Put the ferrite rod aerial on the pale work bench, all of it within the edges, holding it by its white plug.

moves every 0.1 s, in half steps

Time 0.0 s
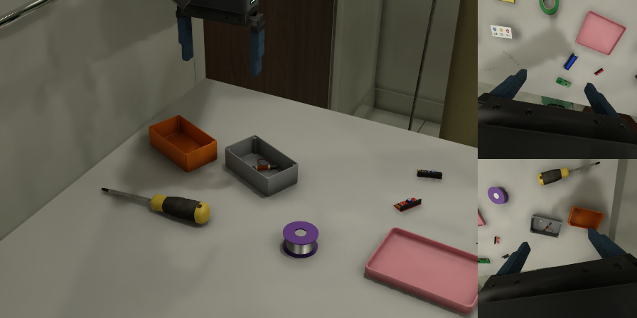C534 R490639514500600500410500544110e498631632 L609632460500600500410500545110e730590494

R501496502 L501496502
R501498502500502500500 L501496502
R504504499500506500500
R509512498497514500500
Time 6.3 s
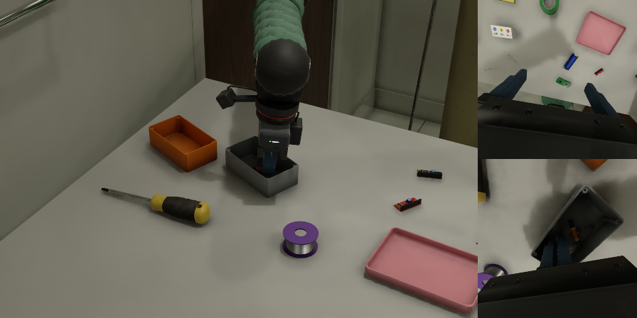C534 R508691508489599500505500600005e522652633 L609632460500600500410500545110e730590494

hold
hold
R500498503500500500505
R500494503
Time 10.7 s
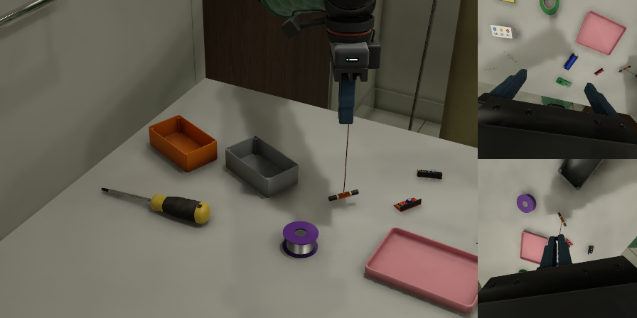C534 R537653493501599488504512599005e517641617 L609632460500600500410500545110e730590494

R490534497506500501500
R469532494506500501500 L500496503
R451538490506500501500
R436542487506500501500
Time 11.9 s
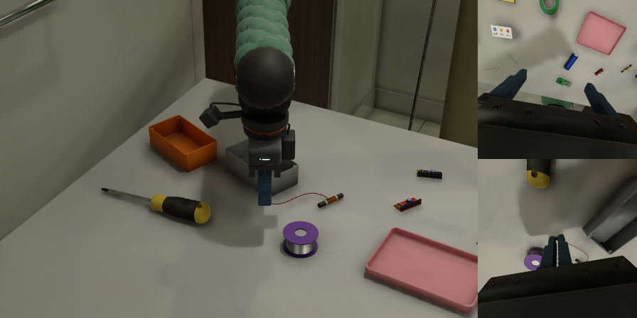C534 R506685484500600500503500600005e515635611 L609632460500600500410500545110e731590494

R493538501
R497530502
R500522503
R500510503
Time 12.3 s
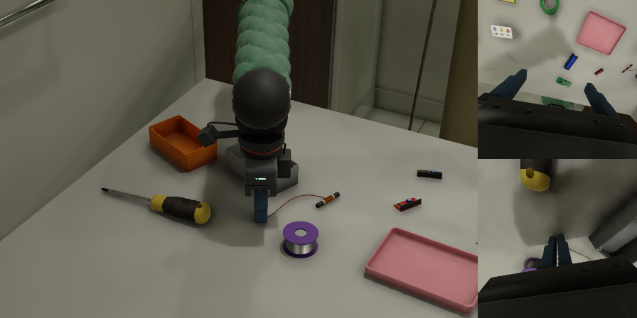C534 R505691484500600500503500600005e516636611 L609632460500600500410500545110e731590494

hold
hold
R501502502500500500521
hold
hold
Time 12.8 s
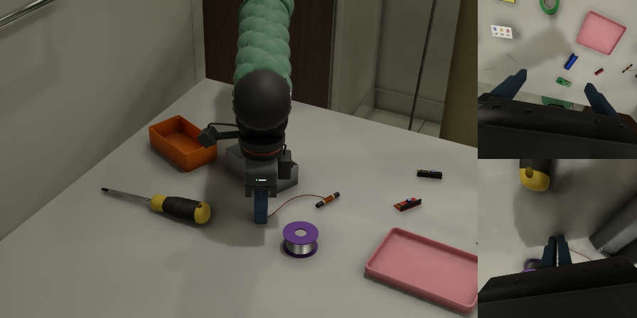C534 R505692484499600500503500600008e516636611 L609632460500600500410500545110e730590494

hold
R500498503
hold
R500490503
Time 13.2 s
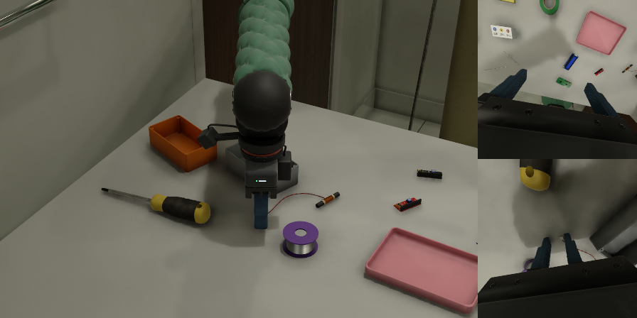C534 R505692483500600500503500600026e516636610 L609632460500600500410500545110e731590494

R500474503
R502450503e492482483
R509428505e488478484
R520416509
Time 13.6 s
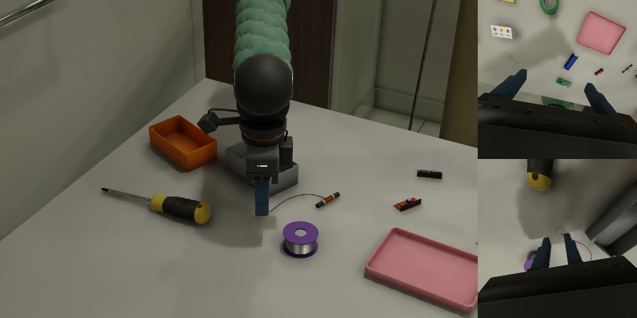C534 R505686483499600500503500600026e514635611 L609632460500600500410500545110e731590494

R534410514
R542414515
R542420515
R536436513
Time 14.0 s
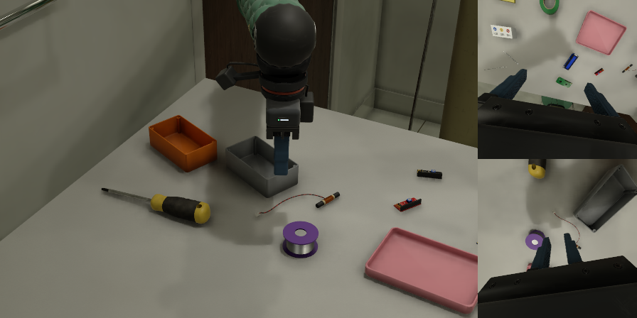C534 R513666486499600500503500600026e513634612 L609632460500600500410500545110e731590494

R526454510
R516472508
hold
hold
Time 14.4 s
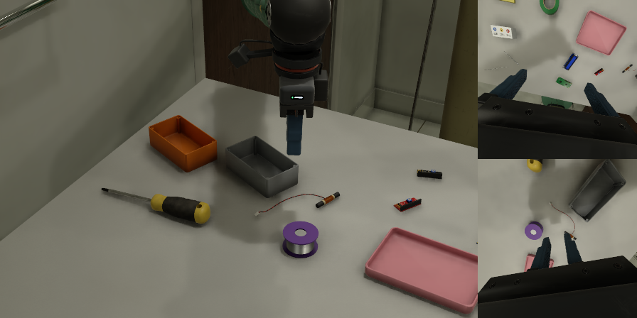C534 R517660487499600500503500600026e513634611 L609632460500600500410500545110e730590494

hold
hold
hold
hold
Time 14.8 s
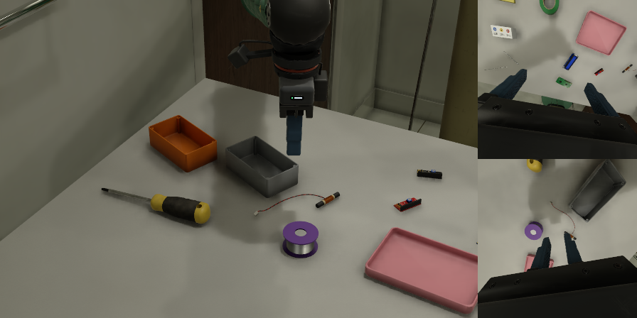C534 R517660487499600500503500600026e513634611 L609632460500600500410500545110e731590494

hold
hold
hold
hold
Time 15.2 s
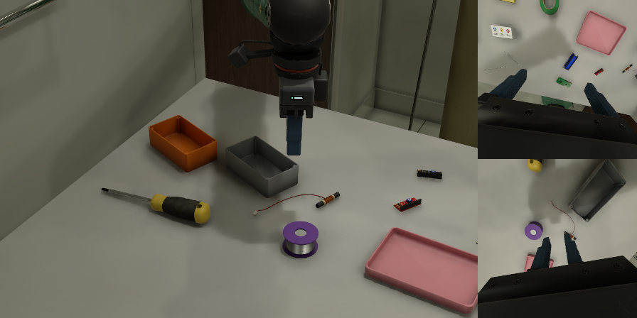C534 R517660487499600500503500600026e513634611 L609632460500600500410500545110e731590494

hold
hold
hold
hold
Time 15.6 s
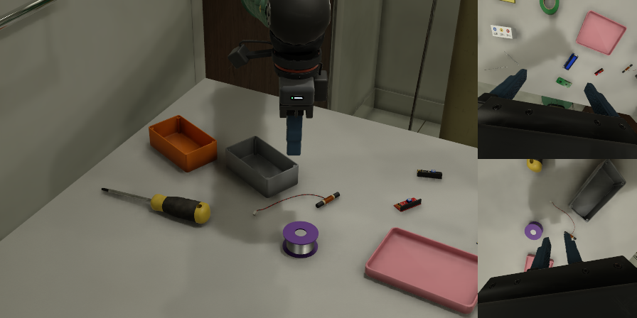C534 R517660487499600500503500600026e513634611 L609632460500600500410500545110e731590494

hold
hold
hold
hold
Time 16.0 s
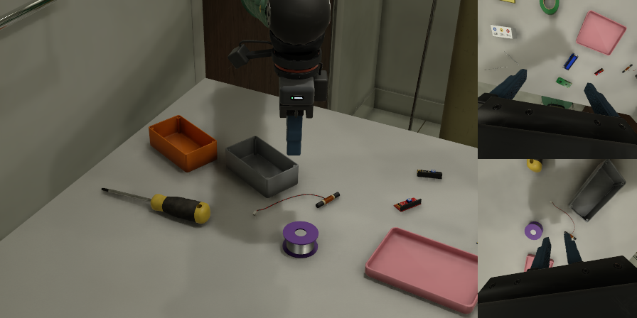C534 R517660487499600500503500600026e513634611 L609632460500600500410500545110e731590494

hold
hold
hold
hold
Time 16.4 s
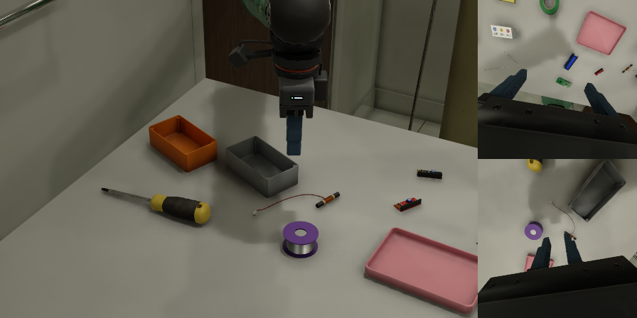C534 R517660487499600500503500600026e513634611 L609632460500600500410500545110e731590494

done
